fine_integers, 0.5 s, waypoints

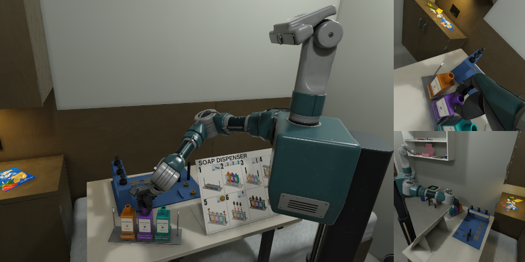R 523 -45 127, 3 -2 -100, 84 -54 3, 13, tips 14 32 124, 23 60 126, 6 61 126, -10 43 56, -22 42 51. Base. Camera 137 634 741, 27 -90 -36, -95 -30 5
52331,-4509,12705,27356,14862,278,1281,1399,3234,12424,2336,5969,12581,563,6062,12571,-1006,4336,5570,-2191,4168,5111,0,0,0

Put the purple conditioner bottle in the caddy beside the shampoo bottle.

52301,-4516,12629,27359,14859,268,2315,1419,2576,12469,2354,6660,12602,564,6689,12590,-1011,4249,5756,-2120,4070,5219,-32,6,-5
